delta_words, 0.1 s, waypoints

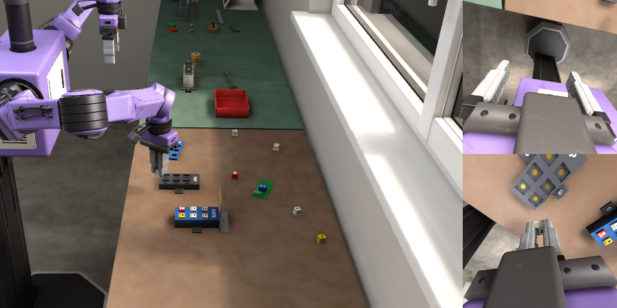R -161 852 1372, -1 100 0, 86 0 -52, 15. L -323 610 1615, 0 100 0, 6 0 -100, 94. Base. Camera 931, 2 50 86, 100 -5 0

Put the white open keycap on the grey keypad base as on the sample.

R right 57 down 4 away 47 ccw 27 close 15 L right 0 tipaway 0 B500500500
